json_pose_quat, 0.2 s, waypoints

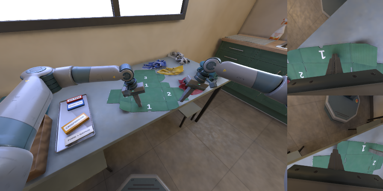R 585 -254 52, -2 34 -94, -5 94 34, 0. L 571 25 15, 2 -24 -97, -6 97 -24, 0. Base. Head 0 43. Camera 135 -1 510, 73 0 -68, 0 -100 0
{"right": {"position": [0.585, -0.254, 0.052], "rotation": [0.004, 0.027, -0.985, -0.172], "gripper": 0.000}, "left": {"position": [0.571, 0.025, 0.015], "rotation": [0.006, -0.029, 0.992, -0.123], "gripper": 0.000}, "base": [0.000, 0.000, 0.000], "head": [0.001, 0.749]}

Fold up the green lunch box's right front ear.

{"right": {"position": [0.586, -0.256, 0.017], "rotation": [0.003, 0.027, -0.981, -0.190], "gripper": 0.004}, "left": {"position": [0.570, 0.025, 0.005], "rotation": [0.002, -0.030, 0.992, -0.121], "gripper": 0.005}}
